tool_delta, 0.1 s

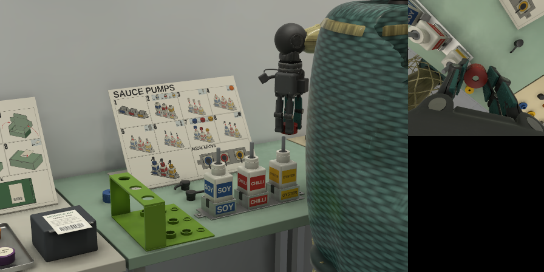R 226 472 1781, 0 100 1, 51 -1 86, 42. Camera 660, 0 27 96, 100 1 0

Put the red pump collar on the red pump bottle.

R513464473500500485490
